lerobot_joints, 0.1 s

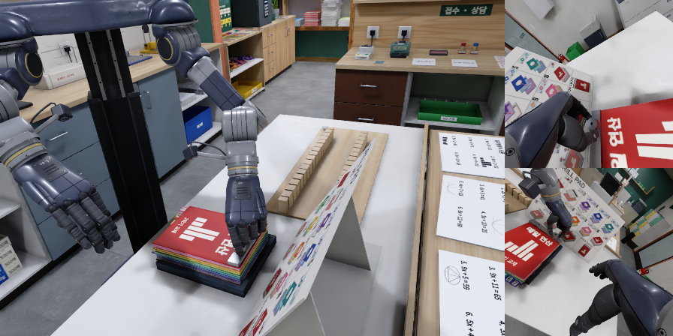R joints 23 66 -51 76 58 -80 -8, 605 -78 201, 1 0 -100, 73 69 0, 96, tips 15 -12 123, 21 106 124, 4 106 125, -13 107 122, -28 104 102. L joints 32 51 -51 74 39 -70 -1, 628 182 88, 0 1 -100, -94 35 0, 10, tips 16 -30 124, 15 -65 126, 7 -45 63, -10 -43 56, -22 -42 51. Torso joints 573. Base. Camera 1156 34 562, -83 29 -48, 36 93 -6
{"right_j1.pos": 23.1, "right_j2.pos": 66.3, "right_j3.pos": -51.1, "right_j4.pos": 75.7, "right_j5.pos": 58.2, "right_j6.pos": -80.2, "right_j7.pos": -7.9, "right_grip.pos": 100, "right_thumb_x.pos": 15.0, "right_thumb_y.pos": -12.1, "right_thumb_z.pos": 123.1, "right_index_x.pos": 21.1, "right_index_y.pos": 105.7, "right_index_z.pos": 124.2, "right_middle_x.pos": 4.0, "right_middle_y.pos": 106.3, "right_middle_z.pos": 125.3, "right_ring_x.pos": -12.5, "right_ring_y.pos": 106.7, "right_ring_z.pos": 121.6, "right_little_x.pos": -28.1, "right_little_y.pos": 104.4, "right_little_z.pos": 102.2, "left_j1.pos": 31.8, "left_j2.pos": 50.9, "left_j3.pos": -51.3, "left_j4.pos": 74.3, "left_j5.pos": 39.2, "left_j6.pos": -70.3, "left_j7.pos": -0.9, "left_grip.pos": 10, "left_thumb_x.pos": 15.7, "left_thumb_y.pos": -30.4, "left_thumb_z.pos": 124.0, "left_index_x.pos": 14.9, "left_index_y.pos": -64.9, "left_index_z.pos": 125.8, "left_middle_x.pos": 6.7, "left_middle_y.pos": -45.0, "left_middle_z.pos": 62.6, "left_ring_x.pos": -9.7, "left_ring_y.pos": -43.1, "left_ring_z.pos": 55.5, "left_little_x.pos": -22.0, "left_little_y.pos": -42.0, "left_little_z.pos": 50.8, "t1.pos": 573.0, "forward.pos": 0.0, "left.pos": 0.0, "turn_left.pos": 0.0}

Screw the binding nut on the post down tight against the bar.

{"right_j1.pos": 23.2, "right_j2.pos": 66.3, "right_j3.pos": -51.1, "right_j4.pos": 75.9, "right_j5.pos": 58.2, "right_j6.pos": -80.2, "right_j7.pos": -7.8, "right_grip.pos": 100, "right_thumb_x.pos": 14.9, "right_thumb_y.pos": -12.0, "right_thumb_z.pos": 123.1, "right_index_x.pos": 21.1, "right_index_y.pos": 105.6, "right_index_z.pos": 124.3, "right_middle_x.pos": 3.9, "right_middle_y.pos": 106.3, "right_middle_z.pos": 125.3, "right_ring_x.pos": -12.6, "right_ring_y.pos": 106.7, "right_ring_z.pos": 121.6, "right_little_x.pos": -28.2, "right_little_y.pos": 104.3, "right_little_z.pos": 102.2, "left_j1.pos": 31.5, "left_j2.pos": 55.5, "left_j3.pos": -49.2, "left_j4.pos": 63.9, "left_j5.pos": 60.0, "left_j6.pos": -72.3, "left_j7.pos": -33.9, "left_grip.pos": 0, "left_thumb_x.pos": 16.6, "left_thumb_y.pos": -47.8, "left_thumb_z.pos": 119.0, "left_index_x.pos": 18.9, "left_index_y.pos": -41.8, "left_index_z.pos": 117.9, "left_middle_x.pos": 6.7, "left_middle_y.pos": -44.6, "left_middle_z.pos": 63.0, "left_ring_x.pos": -9.8, "left_ring_y.pos": -42.8, "left_ring_z.pos": 55.6, "left_little_x.pos": -21.7, "left_little_y.pos": -42.0, "left_little_z.pos": 50.7, "t1.pos": 573.0, "forward.pos": -0.2, "left.pos": 0.1, "turn_left.pos": 0.0}
